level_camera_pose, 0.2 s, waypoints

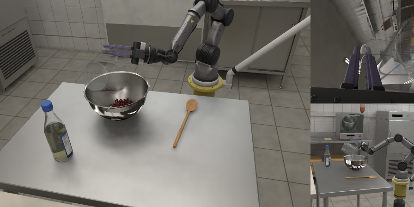R -185 412 881, -94 -27 -21, -16 90 -41, 10. Camera 704, -2 60 80, 100 3 0
R454603470406473479484590459010

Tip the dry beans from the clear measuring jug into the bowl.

R454599466406480471489595470000
